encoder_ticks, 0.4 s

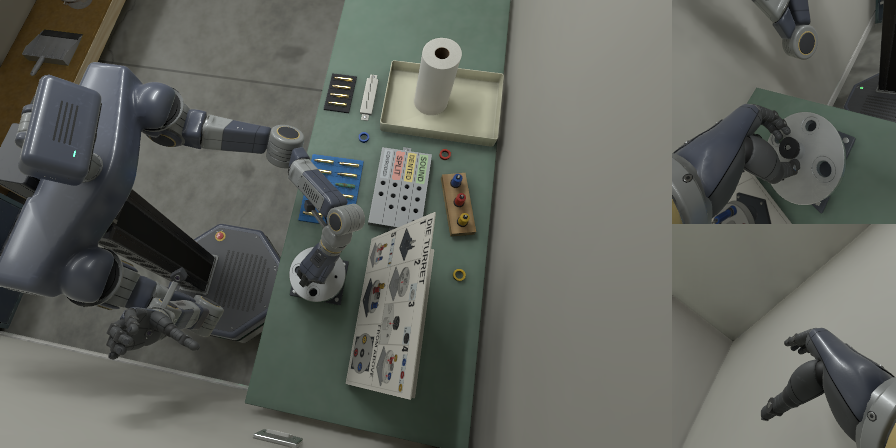R joints 8 29 12 141 1 -12 6, 351 -304 556, 82 -26 50, -52 -1 85, 96, tips 15 -12 123, 21 106 124, 4 106 125, -13 107 122, -28 104 102. L joints 3 74 -59 52 94 -96 -77, 501 -49 104, 0 0 -100, 55 83 0, 42, tips 17 -18 124, 24 -75 125, 6 -75 125, -10 -40 60, -21 -39 54. Torso joints 574. Base. Camera 680 -303 1271, -12 32 -94, 98 20 -6
2136,2374,2188,3650,2058,1913,2112,96,15,-12,123,21,106,124,4,106,125,-13,107,122,-28,104,102,2077,2887,1381,2637,3115,958,1174,42,17,-18,124,24,-75,125,6,-75,125,-10,-40,60,-21,-39,54,574,0,0,2048

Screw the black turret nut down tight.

2137,2375,2187,3649,2058,1913,2112,96,15,-12,123,21,106,124,4,106,125,-13,107,122,-28,104,102,2121,2883,1380,2725,3101,1012,1328,43,16,-17,124,24,-76,125,6,-76,125,-10,-40,63,-21,-39,57,574,0,0,2048
